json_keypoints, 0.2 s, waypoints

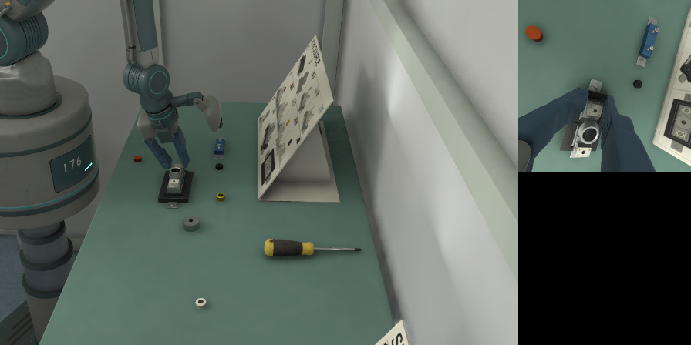R 385 125 874, 12 31 -94, 89 39 24, 28. Camera 1051 -894 1601, -35 77 -53, 90 43 3
{"arm": {"points": [370.1, 88.3, 987.3, 363.8, 115.7, 868.2, 406.1, 134.3, 879.9]}}

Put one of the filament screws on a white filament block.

{"arm": {"points": [370.9, 88.8, 987.5, 361.6, 115.0, 867.6, 410.1, 136.4, 880.9]}}
